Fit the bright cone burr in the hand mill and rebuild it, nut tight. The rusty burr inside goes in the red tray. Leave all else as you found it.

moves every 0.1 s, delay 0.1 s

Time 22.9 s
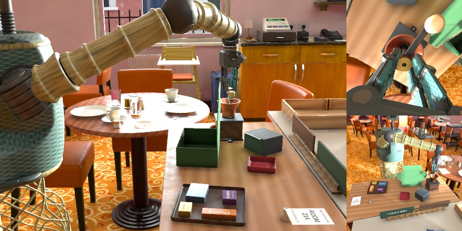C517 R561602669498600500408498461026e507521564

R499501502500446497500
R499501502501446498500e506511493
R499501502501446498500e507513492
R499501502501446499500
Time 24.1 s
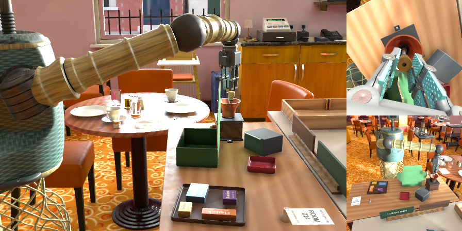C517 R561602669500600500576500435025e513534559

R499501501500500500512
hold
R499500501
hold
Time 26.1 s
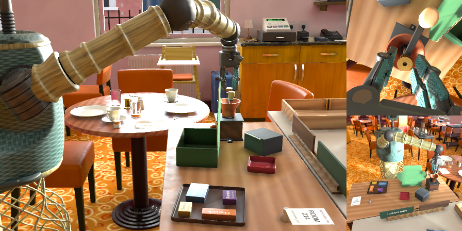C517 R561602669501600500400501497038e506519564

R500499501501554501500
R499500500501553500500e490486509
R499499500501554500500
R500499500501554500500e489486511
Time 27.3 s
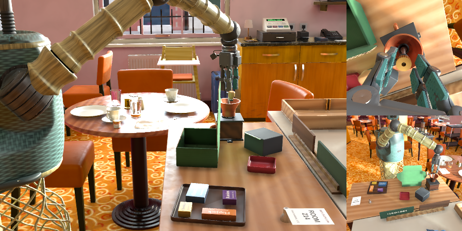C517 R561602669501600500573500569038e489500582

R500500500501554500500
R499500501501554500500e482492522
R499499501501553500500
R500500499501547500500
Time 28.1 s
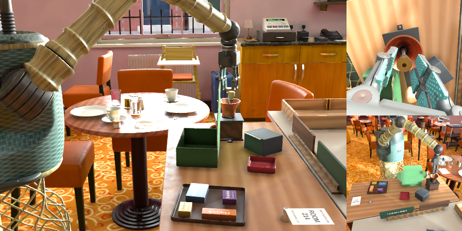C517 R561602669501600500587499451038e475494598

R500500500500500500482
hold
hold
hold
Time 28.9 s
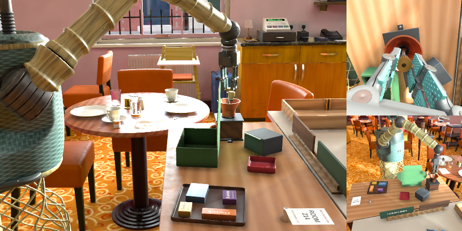C517 R561602669501600500591499459026e476494597

R500500499499454500500e518505479
R500500500498447500500
R500500499499446499500e519509478
R501500500499447499500
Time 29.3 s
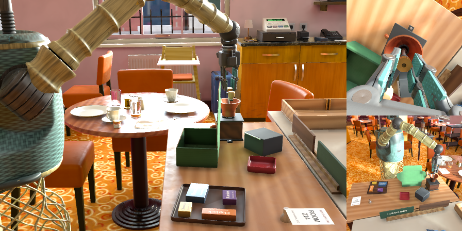C517 R560602669500600500596500527026e483496589

R501500500499446499500e518511480
R501500500499446499500
R502500500499446499500e517513482
R502500500499446499500
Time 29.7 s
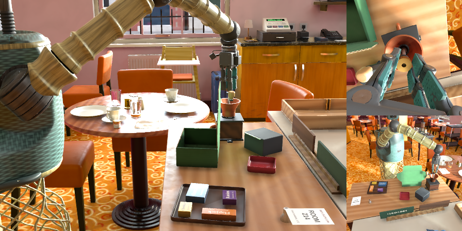C517 R560602669500600501548500588026e490501580

R502500501499446499500e516515485
R502500501498446499500
R502500501498446498500e513515488
R502500502498446498500
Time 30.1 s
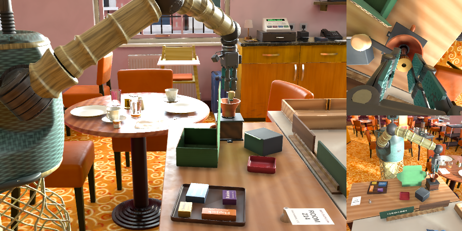C517 R560602669499600501469499595026e497507572

R502500502498446498500
R501500502499446498500e511515492
R501500502499446498500
R501500502499446497500e509514493
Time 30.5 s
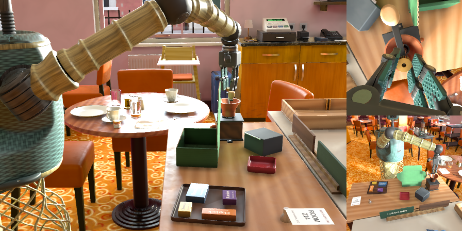C517 R561602668499600501410498544026e503514567

R500500503499445497500
R500500503499445497500e508513494
R500500503500446497500
R499500503500446497500e507512493
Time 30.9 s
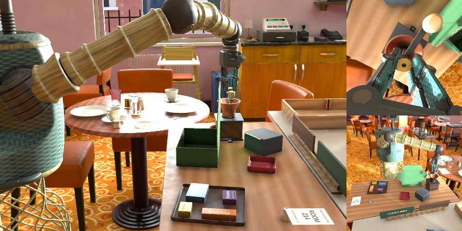C517 R561602668498600499406498465026e507521564

R499499503500446497500
R499499503501446498500
R498499502501445499500e506512492
R498499502501446499500
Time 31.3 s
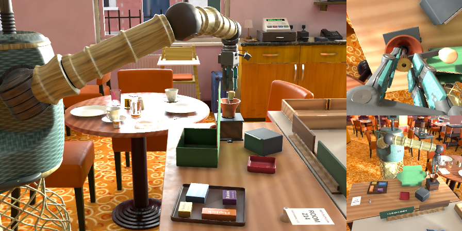C517 R561602669500600499460499408026e509526562

R498499502501446499500e506512493
R498499502501447499500
R498499501500448500500e506513496
R498499501500454500500
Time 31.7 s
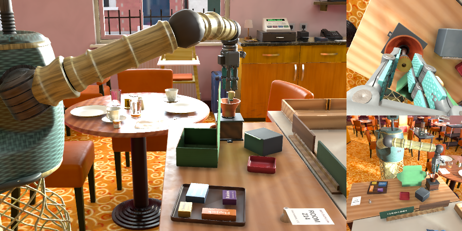C517 R561602669500600499538499407026e512531560

R498499501500462500500
R498499501500475500500
hold
hold
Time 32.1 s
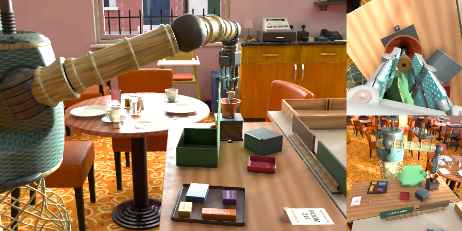C517 R561602669500600500576500435026e513534559

R499499500500500500512
hold
R499500500
hold
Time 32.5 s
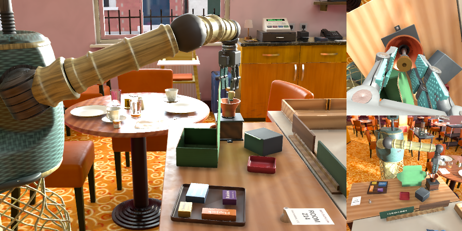C517 R561601669500600500576500435038e513534559

hold
R500500500500508500500e500501500
R500499500500520500500
R500499500500533500500e498495501
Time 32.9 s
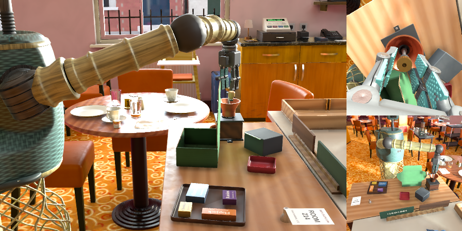C517 R561602669500600500571500429038e513534559

R499499501501544500500
R499500501501550500500
R500500500501553500500e495488503
R499499500501554500500
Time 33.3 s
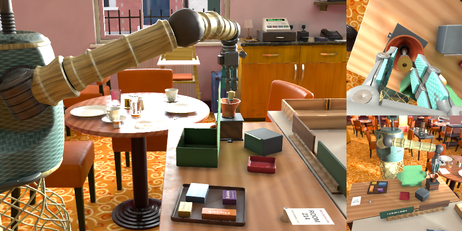C517 R561602669501600500512500401038e512530560

R500500500501554500500e495489504
R500499500501553501500
R500500500501553501500e494488505
R500500500500555500500e493487506
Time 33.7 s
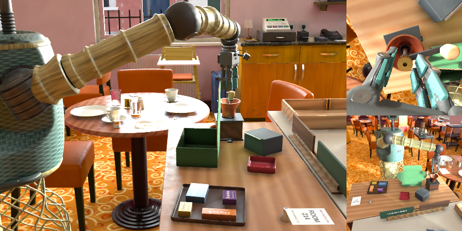C517 R561602669500600500437501423038e509525561

R499499500500554500500
R499499501501554500500e492486506
R500499500501554500500
R500500500501554500500e491486508
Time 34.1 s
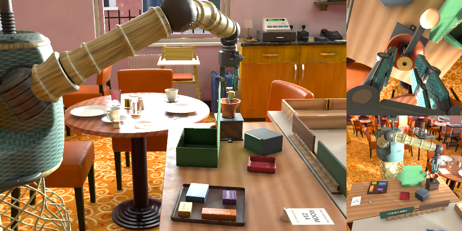C517 R561602669501600500400501493038e506519564

R500500500501554500500
R500499500501554500500e490486509
R499499500501554501500
R499500500501554501500
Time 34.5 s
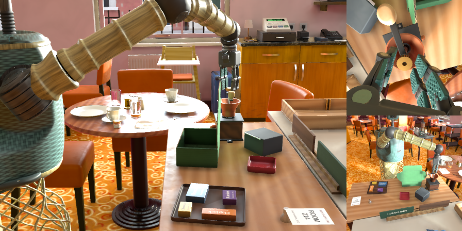C517 R561602669501600500426501567038e502513568

R500500500501554500500e488485512
R500499501501553500500
R500499500501554500500e487486514
R500499500501555500500
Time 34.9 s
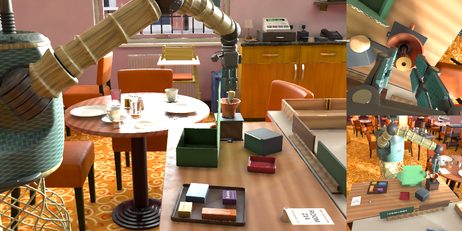C517 R561602669500600500497500600038e497507573

R499499500501554501500
R499499500501554500500e485488517
R500500500501554500500
R500500500501554500500
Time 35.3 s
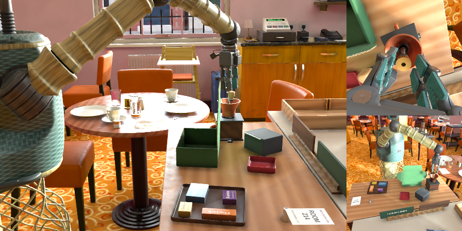C517 R561602669501600500570499571038e490501580

R500499500501554500500e482490521
R499499501501553500500
R500500500501553501500
R500500499501549501500e484494521
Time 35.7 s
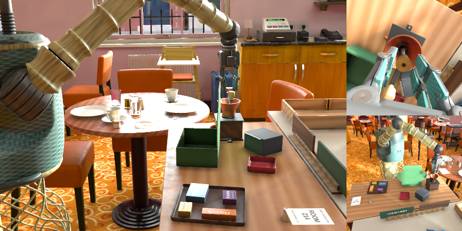C517 R561602669501600500600499499038e483496589

R500499500500539500500
R500499500500525500500
R499500500500511500500
hold
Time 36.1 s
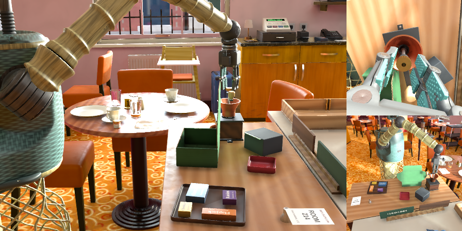C517 R561602669500600500587500451038e477494597

R500500500
R500500500500500500482
hold
R500500500
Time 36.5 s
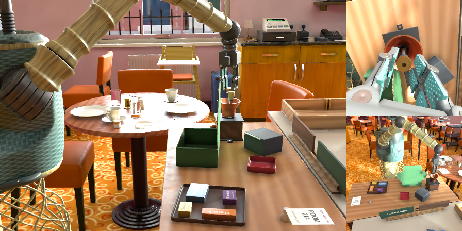C517 R561602669500600500587500450026e476494597

hold
R500500500500493500500e504500494
R500500500500481499491
R500500500499468499500
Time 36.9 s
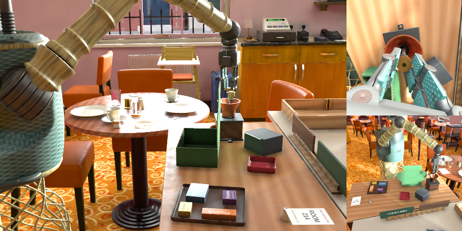C517 R561602669500600500590500457026e477494596

R500500500499456499500e516506481
R500500500499449499500
R501500500499446499500
R501500500499446499500e518510479
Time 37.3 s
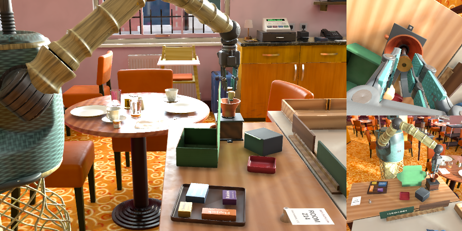C517 R561602669500600500597500522025e483497589

R501500500499446499500
R501499500499446499500e518512480
R501499500499446499500
R501499501499446499500
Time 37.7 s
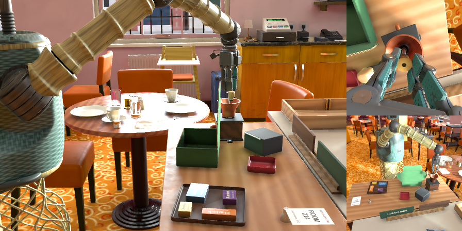C517 R560602669500600500551500586025e491501580

R501499501499446499500e515514485
R501499501499445498500
R501499501499446498500e513514488
R501499501499447498500
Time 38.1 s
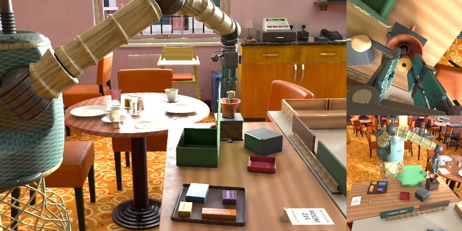C517 R560602669499600501473499596025e497507572

R501499502498446498500e511515491
R501499502498446498500
R501499502499445498500
R501499502499445498500e509514493
